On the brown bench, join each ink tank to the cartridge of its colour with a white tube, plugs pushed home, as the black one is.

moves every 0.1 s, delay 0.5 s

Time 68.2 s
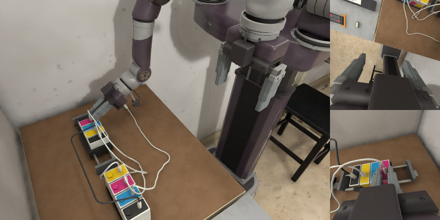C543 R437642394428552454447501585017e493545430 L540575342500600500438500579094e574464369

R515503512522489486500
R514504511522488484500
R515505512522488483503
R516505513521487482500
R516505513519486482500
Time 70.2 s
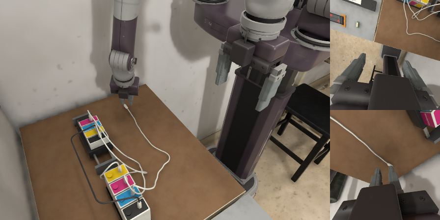C543 R464646417492594534400493495020e487527413 L540575342500600500438500579094e575464369

R501510503512484502500
R501510502507490502500
R501507501503495501500
hold
hold
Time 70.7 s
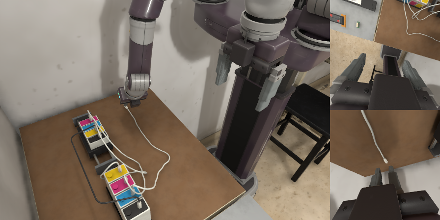C543 R465651421468577555413499452020e495539404 L540575342500600500438500579094e575464369

hold
R499501505
R496504509
R492509514
R490512518
R491513518
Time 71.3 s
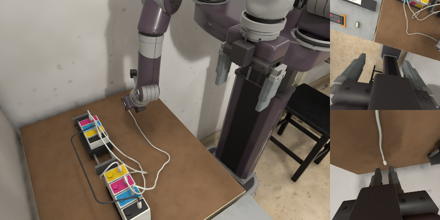C543 R465653421464574556416500446020e498544403 L540575342500600500438500578094e575464369

R493514514
R496512508500499501500
R499509504
R500505502
R500503501
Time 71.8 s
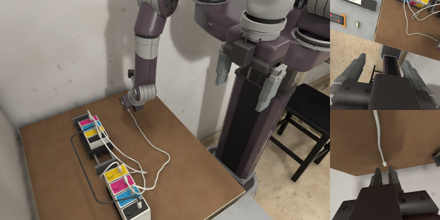C543 R461659428464574556416500446020e493548407 L540575342500600500438500578094e575464369

hold
hold
R501501501500500500480
hold
hold
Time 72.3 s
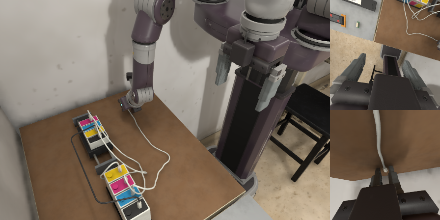C543 R459663430463574556416500446020e493553409 L540575342500600500438500578094e575464369

hold
hold
R500501501499500500500
hold
hold
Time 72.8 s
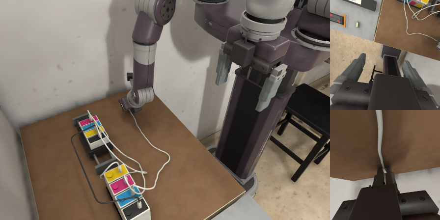C543 R460663430463574557416500445009e493553409 L540575342500600500438500578094e574464369

R500495501
R500488501499501500500
R501477500497504500500
R502469499493508499500
R502471497488515498500
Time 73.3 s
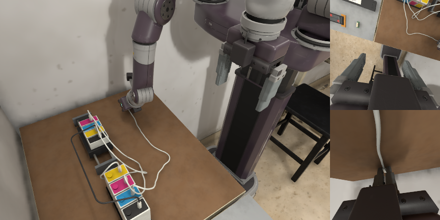C543 R459663430463574556416500446009e493553409 L540575342500600500438500579094e574464369

R502478494485521498500
R502484492483523498500
R502486490482523498500
R501487488482524498500
R501488486482524497500
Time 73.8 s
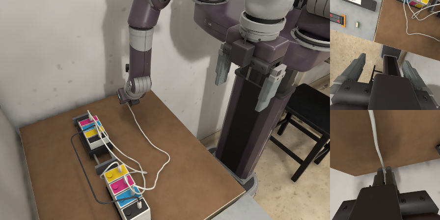C543 R460652429470580552411495456009e490538411 L540575342500600500438500579094e575464369

R500489484481523497500
R499489483481523498500
R498490481481523499500
R497491480480522500500
R493491478480521506500
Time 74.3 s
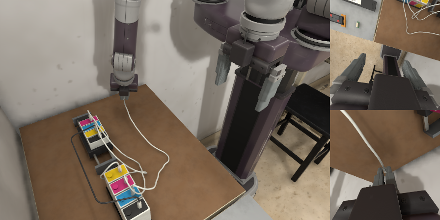C543 R460645423491594532400491498009e484525417 L540575342500600500438500578094e575464369

R490491476481519512500e496488500 Le499501500
R489491475482517515500e501493494
R488492474482516517500e505500492
R487494474482515518500e506506491
R485495474481515517500
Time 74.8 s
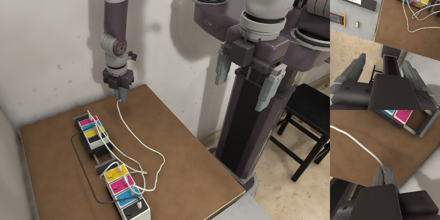C543 R458640412495600500408495540009e479516423 L540575342500600500438500578094e575464369

R484497475480515516500
R483498476479515516500
R482499478479514514500
R481501479480512512500
R484503484486508508500
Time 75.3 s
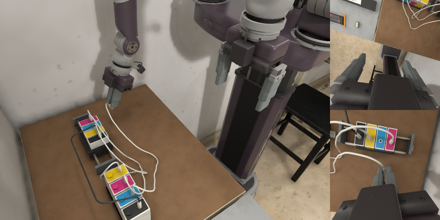C543 R451637399464590476427488567009e481516419 L540575342500600500438500579094e575464369

R489504491493504504500
R495502496
hold
hold
hold
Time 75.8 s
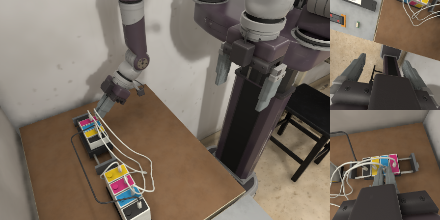C543 R441638388439569461446499584009e483529415 L540575342500600500438500579094e575464369

R500501500
R499504500
R500506500
R501506500
R501506501
R501506501
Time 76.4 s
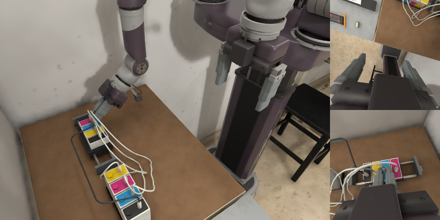C543 R440639387437567460446500584009e483531415 L540575342500600500438500579094e575464369

R502506501
R502506502500500500500
hold
hold
hold
